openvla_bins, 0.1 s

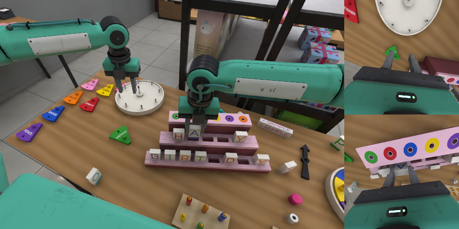R 74 46 548, 0 67 74, 100 4 -5, 37. L -168 -95 632, -1 67 74, 100 5 -3, 42. Base. Camera 1390, 0 -67 -74

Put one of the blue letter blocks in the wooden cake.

128 129 129 128 128 128 64 128 128 128 128 128 128 97 128 128 128
